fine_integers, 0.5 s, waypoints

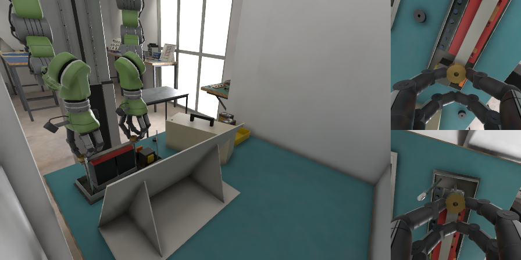R 483 -209 139, 0 0 -100, -96 -28 1, 20, tips 18 -18 146, 18 18 146, -18 5 142, -18 -5 141. L 468 -31 139, 0 0 -100, -89 -45 -1, 20, tips 18 18 146, 18 -18 146, -18 -6 142, -18 4 141. Base. Camera 1054 -349 494, -59 67 -45, 72 69 7
48302,-20916,13899,25090,-18826,-33,2029,1794,-1825,14586,1842,1804,14610,-1842,506,14166,-1842,-476,14143,46835,-3105,13931,-26711,16439,-31,2035,1819,1831,14599,1842,-1804,14612,-1842,-580,14169,-1842,408,14125,0,0,0

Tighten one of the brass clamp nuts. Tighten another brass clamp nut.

47528,-21333,13964,28472,-13174,-42,2480,1789,-2084,14610,1842,2106,14651,-1842,794,14228,-1842,-724,14198,46202,-3613,14002,-29575,10625,-66,2414,1856,1975,14610,1842,-2040,14657,-1842,-801,14221,-1842,624,14173,-9,-8,-2
